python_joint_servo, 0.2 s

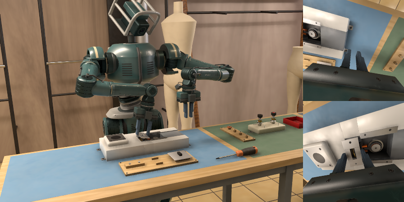R joints 78 19 -100 113 -107 94 -83, 339 -58 76, 4 -22 -98, 1 98 -22, 43. L joints 64 53 -71 129 77 -97 73, 342 185 135, -1 -1 -100, -1 100 -1, 17. Torso joints 456. Base. Camera 1665 -469 556, -92 32 -23, 34 94 -3
right.servo_j([1.367, 0.324, -1.747, 1.968, -1.863, 1.649, -1.452])
right.gripper.move(0.043)
left.servo_j([1.117, 0.927, -1.245, 2.245, 1.345, -1.692, 1.270])
left.gripper.move(0.017)
torso.move(0.456)
base.move(0.000, 0.000, 0.000)

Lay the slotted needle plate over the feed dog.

right.servo_j([1.359, 0.316, -1.753, 1.951, -1.873, 1.641, -1.458])
right.gripper.move(0.034)
